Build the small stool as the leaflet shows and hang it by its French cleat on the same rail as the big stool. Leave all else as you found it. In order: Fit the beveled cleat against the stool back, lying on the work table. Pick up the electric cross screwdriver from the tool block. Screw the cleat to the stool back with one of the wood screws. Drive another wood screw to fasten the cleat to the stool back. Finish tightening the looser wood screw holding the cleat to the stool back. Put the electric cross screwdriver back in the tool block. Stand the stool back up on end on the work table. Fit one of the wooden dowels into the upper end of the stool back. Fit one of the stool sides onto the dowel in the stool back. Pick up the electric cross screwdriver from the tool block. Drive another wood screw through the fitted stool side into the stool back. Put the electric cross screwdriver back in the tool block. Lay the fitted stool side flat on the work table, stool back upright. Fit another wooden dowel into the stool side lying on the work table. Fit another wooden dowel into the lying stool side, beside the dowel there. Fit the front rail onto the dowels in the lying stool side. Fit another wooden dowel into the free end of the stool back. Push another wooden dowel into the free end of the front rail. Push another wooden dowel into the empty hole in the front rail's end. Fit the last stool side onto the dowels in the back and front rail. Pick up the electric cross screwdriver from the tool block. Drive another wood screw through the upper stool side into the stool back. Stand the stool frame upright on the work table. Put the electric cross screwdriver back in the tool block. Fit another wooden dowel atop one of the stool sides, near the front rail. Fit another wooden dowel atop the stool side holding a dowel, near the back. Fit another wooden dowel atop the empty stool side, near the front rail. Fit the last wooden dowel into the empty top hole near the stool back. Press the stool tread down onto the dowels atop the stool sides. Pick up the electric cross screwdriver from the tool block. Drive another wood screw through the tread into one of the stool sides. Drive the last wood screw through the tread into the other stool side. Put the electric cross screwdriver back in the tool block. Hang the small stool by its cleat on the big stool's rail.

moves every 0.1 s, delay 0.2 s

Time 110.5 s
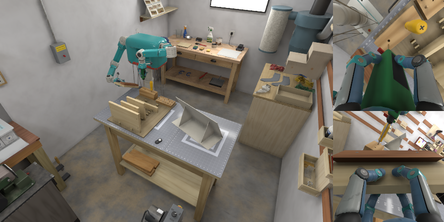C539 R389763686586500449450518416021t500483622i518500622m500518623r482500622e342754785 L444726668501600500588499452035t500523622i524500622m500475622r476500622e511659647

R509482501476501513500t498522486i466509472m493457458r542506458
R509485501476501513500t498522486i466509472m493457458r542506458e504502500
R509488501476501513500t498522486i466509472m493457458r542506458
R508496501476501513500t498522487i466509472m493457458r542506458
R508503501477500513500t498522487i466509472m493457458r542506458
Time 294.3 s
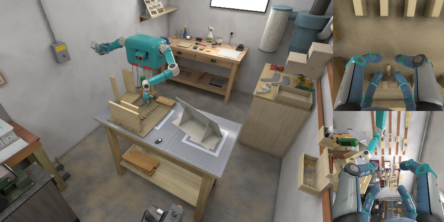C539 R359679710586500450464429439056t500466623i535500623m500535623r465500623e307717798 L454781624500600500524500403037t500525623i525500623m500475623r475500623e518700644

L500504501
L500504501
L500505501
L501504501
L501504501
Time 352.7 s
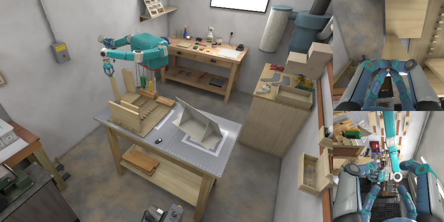C539 R355679742567500426447429453056t500466623i535500623m500535623r465500623e332717842 L369716646507600496597494524006t500510622i511500623m500490623r490500623e437672652

Lt500509501i512500500m500488501r489500501
Li506500501m500494501
hold
Lt500504500i503500500m500497500r496500500
Lm500497500
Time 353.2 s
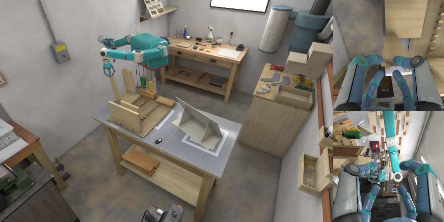C539 R355679742567500426447429453056t500466623i535500623m500535623r465500623e332717842 L369715646507600496597494523029t500521623i522500623m500479623r479500623e437671652

Li502500500
hold
Lt500503500i504500500m500496500r496500500
Li503500500
hold
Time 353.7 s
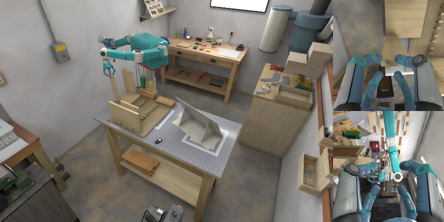C539 R355679742567500426447429453056t500466623i535500623m500535623r465500623e333717842 L369715646507600496597494523035t500525623i525500623m500476623r476500623e437671652

hold
Lt500503500i503500500m500497500r497500500
L501499500
L501500500
hold
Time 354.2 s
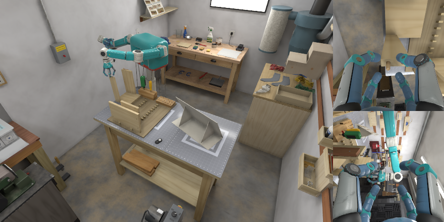C539 R355679742567500426447429453056t500466623i535500623m500535623r465500623e332717842 L369715646507600496597494523044t500529623i528500623m500471623r471500623e437671652

L501500501t500502500i503500500m500498500r498500500
L501504501i502500500m500498500r498500500
L502510500t500503500i503500500m500497500r497500500
L502517500
L502523499m500498500r498500500
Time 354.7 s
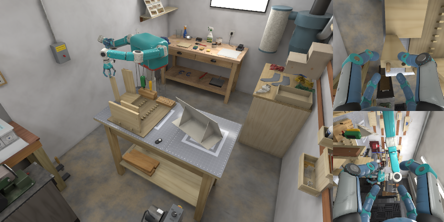C539 R355679742567500426447429453056t500466623i535500623m500535623r465500623e332717842 L369717646507600496597494523049t500531623i532500623m500469623r469500623e437672652

L502525499
L503524500
L503520500e502507497
L502515500e502505498
L501510500
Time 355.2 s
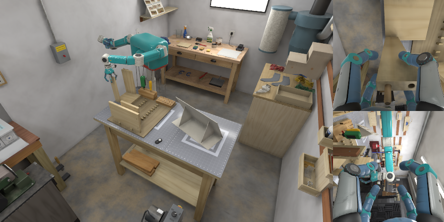C539 R355679742567500426447429453056t500466623i535500623m500535623r465500623e332717842 L370730645507600496597494523053t500533623i533500623m500466623r466500623e438679649

L501507501
L501504500
hold
L502502500
hold
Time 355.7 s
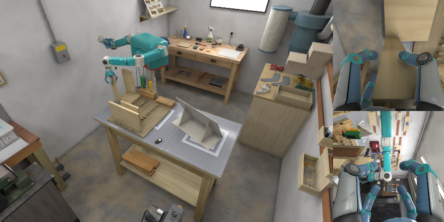C539 R355679742567500426447429453056t500466623i535500623m500535623r465500623e333716842 L370734645507600496597494523053t500533623i533500623m500466623r466500623e439681649

hold
L502504500
L502506500
L502509500
L502511499
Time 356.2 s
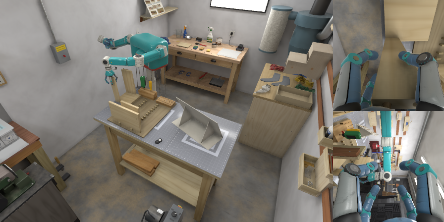C539 R355679742567500426447429453056t500466623i535500623m500535623r465500623e333717842 L370734645507600496597494523053t500533623i533500623m500466623r466500623e439681649

L502513499
L503515499
L503517499
L503518499
L503519499
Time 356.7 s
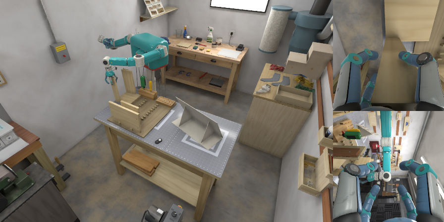C539 R355679742567500426447429453056t500466623i535500623m500535623r465500623e333716842 L370735645506600496597495523053t500533623i533500623m500466623r466500623e439682649

L503520498
L503520498
hold
hold
hold
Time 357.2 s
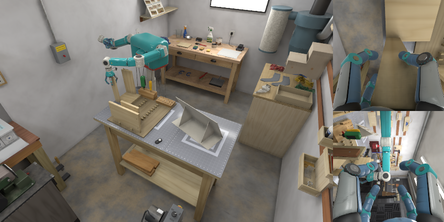C539 R355679743567500426447429453056t500466623i535500623m500535623r465500623e333717842 L370736645505600496597496523053t500533623i533500623m500466623r466500623e439682649

L504520498
L504522498
L504524498
L504525498
hold
